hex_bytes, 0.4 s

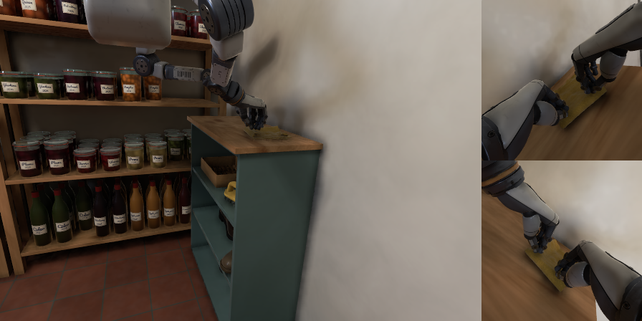R 48 140 895, 20 92 35, 74 -37 55, 0, tips 14 43 124, 22 51 125, 4 51 125, -13 51 122, -27 53 109. L 37 142 975, 26 96 -13, -96 27 4, 0, tips 14 -43 124, 21 -51 126, 4 -50 125, -13 -51 122, -27 -53 109. Camera 982, 2 29 96, 100 -6 0

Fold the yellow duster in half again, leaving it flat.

7BD7C36687327D17CAA087F86A582180194F8217FF9078108009258067F28FA80D7F087067A8B779C834A317FA96E8148026D68148026DE8188006E08027ED705807
